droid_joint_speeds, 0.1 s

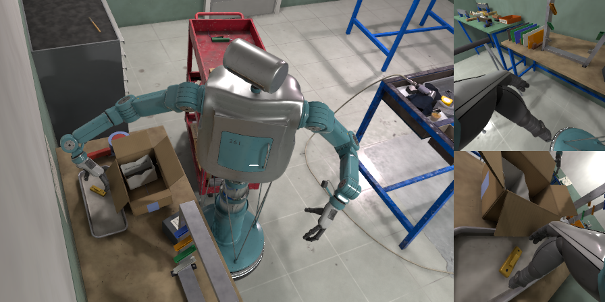R joints -23 54 33 56 97 -90 -127, 182 -606 66, 9 -2 -100, 32 95 1, 93, tips 15 -7 124, 20 101 125, 4 101 125. L joints -26 39 22 128 68 -69 23, 300 291 169, -17 -57 -81, -98 -1 21, 96, tips 15 12 123, 21 -106 124, 4 -106 125. Torso joints 376. Base. Camera 1226 -86 1526, -68 1 -73, -10 99 11

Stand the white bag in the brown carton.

[0.06, 0.02, -0.07, -0.03, -0.02, -0.01, 0.01, 0.03, 0.000, 0.000, 0.000, 0.000, 0.000, 0.000, 0.000, 0.000, 0.000, 0.01, 0.00, -0.01, -0.01, 0.00, 0.00, 0.00, 0.00, 0.000, 0.000, 0.000, 0.000, 0.000, 0.000, 0.000, 0.000, 0.000, 0.000, 0.000, 0.000, 0.00]
